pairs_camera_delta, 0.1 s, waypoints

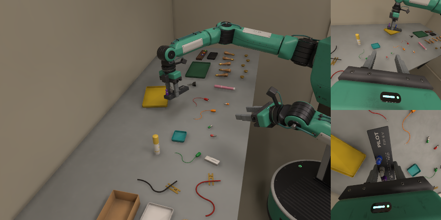R 39 -83 1412, 16 87 46, 67 24 -70, 43. L 293 11 1040, -60 -4 80, 74 -41 53, 56. Camera 832, -7 -83 -55

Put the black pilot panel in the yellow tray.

R: position x=-35 y=-18 z=+53 rotation rx=+0.1 ry=-17.9 rz=-7.4 grip=-10 | L: position x=-1 y=+0 z=+0 rotation rx=-0.2 ry=+0.2 rz=+0.0
